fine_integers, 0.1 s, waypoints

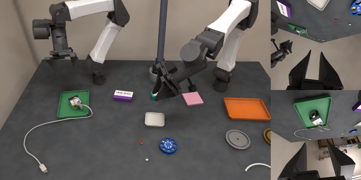R 208 -393 149, 63 19 -75, -29 96 0, 64. L 342 -14 186, 18 -82 -54, 95 28 -10, 30. Camera 918 -33 725, -74 -7 -67, -9 100 0
20810,-39339,14906,-3515,24028,1308,6351,34169,-1354,18650,13120,18543,-8274,3036

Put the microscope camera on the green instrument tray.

done
